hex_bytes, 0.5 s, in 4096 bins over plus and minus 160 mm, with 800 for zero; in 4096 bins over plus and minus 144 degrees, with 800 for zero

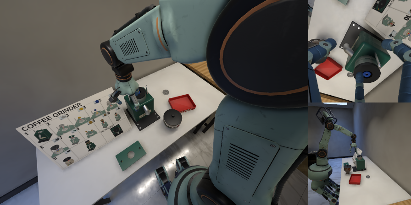R -112 434 332, 0 100 0, -59 0 81, 91, tips 0 -55 147, 46 26 147, -45 26 147. Base. Head -22 53. Camera 1453, 0 80 60, 100 0 0

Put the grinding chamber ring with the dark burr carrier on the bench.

48CB378B67FC8018064E8800800800800800800800800800800800800800800
